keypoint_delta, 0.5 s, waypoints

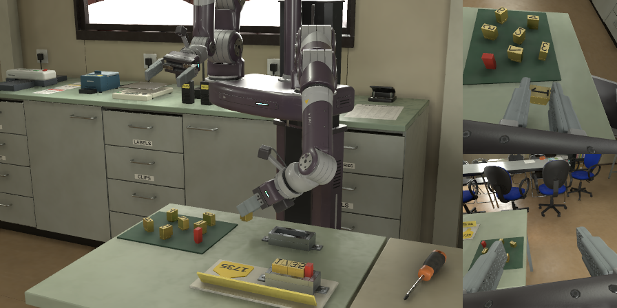R -191 252 1741, -46 29 -84, -89 -12 44, 94. L 32 505 1368, -64 58 50, 62 2 78, 27. Base. Camera 578, 0 26 96, 100 1 0

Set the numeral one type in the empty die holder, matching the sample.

R500500500 L584486484465500458502501496 B500500500
